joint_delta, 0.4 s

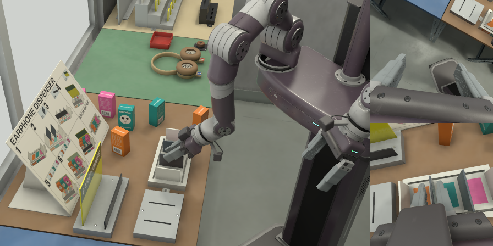R joints -10 42 57 93 48 -53 12, 403 -263 897, 49 -51 -71, -72 -70 1, 22. L joints 19 -11 18 142 56 23 82, 328 204 1164, 38 -21 -90, -48 -88 0, 94. Torso joints 846. Base. Camera 1106 651 1958, -50 -60 -63, -79 61 5

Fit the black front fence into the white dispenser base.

R453430507572527502514500 B500500500
